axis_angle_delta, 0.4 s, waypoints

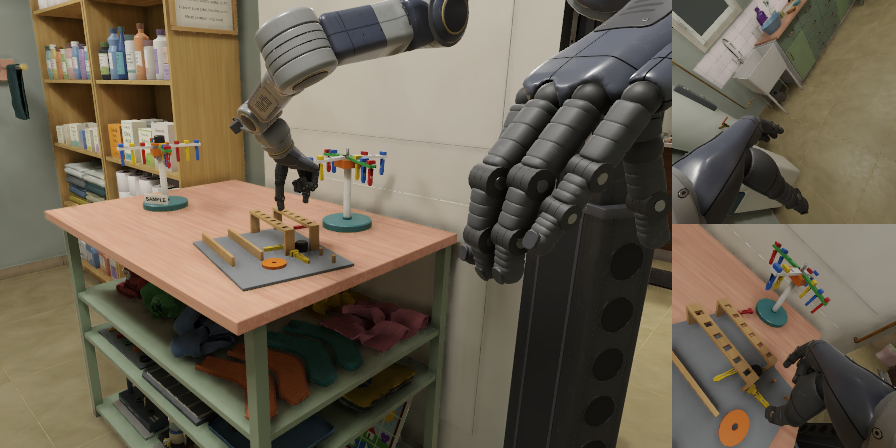R 284 -448 947, 2 -3 -100, -81 -59 1, 44, tips 15 7 125, 15 87 125, 7 44 74, -10 40 66, -21 39 60. L 284 406 1129, 0 0 -100, -100 0 0, 96, tips 15 12 123, 21 -106 124, 4 -106 125, -13 -107 122, -28 -104 102. Base. Camera 486 626 1215, -26 -92 -28, -96 27 0

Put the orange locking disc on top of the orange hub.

right position: 4.8 3.0 -6.3; rotation: 0.87 0.47 0.18 2.2; gripper: 4.3; thumb: 0.0 0.0 0.0; index: 0.0 0.0 0.0; middle: 0.0 0.0 0.0; ring: 0.0 0.0 0.0; little: 0.0 0.0 -0.1
left position: 0.0 0.0 0.0; rotation: 0.42 -0.91 -0.03 0.1
base: 0.0 0.0 0.0
